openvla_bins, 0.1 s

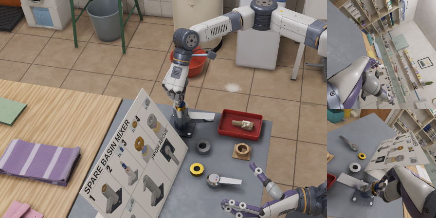R 60 -29 1498, 8 68 73, -43 68 -59, 7, tips 14 31 124, 15 62 125, 6 45 63, -10 43 56, -22 42 51. L 186 184 1018, -78 -52 35, 62 -70 35, 96, tips 15 12 123, 21 -106 124, 4 -106 125, -13 -107 122, -28 -104 102. Camera 1218, -7 -68 -73

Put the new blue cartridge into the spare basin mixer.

128 128 128 128 128 128 0 128 124 130 127 132 130 128 128 128 128 128 128 128 128 128 128 128 128 128 128 128 255 128 128 128 128 128 128 128 128 128 128 128 128 128 128 128
